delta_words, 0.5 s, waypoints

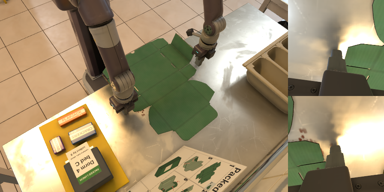R -50 753 340, -1 100 -1, -79 -2 -61, 0. L 285 753 594, 1 100 1, -80 1 -60, 0. Base. Camera 776, 3 88 48, 100 -4 0

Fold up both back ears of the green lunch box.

R right 14 down 13 away 11 tipaway 0 L left 8 down 12 near 7 open 1
